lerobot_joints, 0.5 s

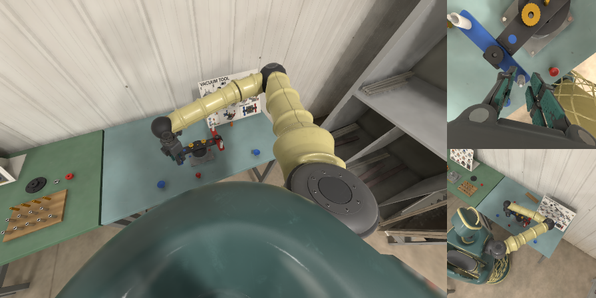R joints 82 39 81 124 76 81 -24, 557 -51 139, 0 1 -100, -94 -34 0, 29. Torso joints 827. Base. Head -33 57. Camera 110 -39 803, 46 -30 -84, -54 -84 0
{"j1.pos": 81.6, "j2.pos": 39.2, "j3.pos": 80.8, "j4.pos": 124.0, "j5.pos": 76.4, "j6.pos": 81.5, "j7.pos": -23.6, "grip.pos": 26, "t1.pos": 827.4, "forward.pos": 0.0, "left.pos": 0.0, "turn_left.pos": 0.0, "pan.pos": -32.8, "tilt.pos": 56.6}

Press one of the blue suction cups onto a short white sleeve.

{"j1.pos": 82.0, "j2.pos": 31.1, "j3.pos": 82.5, "j4.pos": 122.3, "j5.pos": 78.2, "j6.pos": 83.9, "j7.pos": -17.6, "grip.pos": 53, "t1.pos": 827.2, "forward.pos": 0.1, "left.pos": 0.0, "turn_left.pos": 0.0, "pan.pos": -32.8, "tilt.pos": 56.6}
